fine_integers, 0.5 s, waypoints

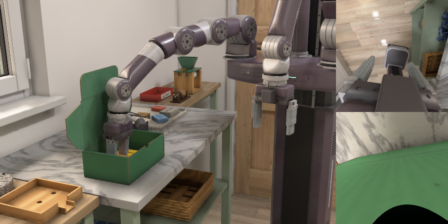R 644 -251 33, 9 -1 -100, -95 -31 -9, 55. L 389 141 154, 0 0 -100, 0 -100 0, 94. Base. Camera 1400 679 503, -70 -66 -26, -68 73 -2
64357,-25104,3333,-25005,18200,-1266,5509,38916,14075,15413,-31412,3,34,9400,0,0,0

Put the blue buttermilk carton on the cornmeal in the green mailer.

64416,-25127,2301,-24991,18195,-1296,7009,38895,14066,15416,-31415,3,22,9400,-3,-5,1
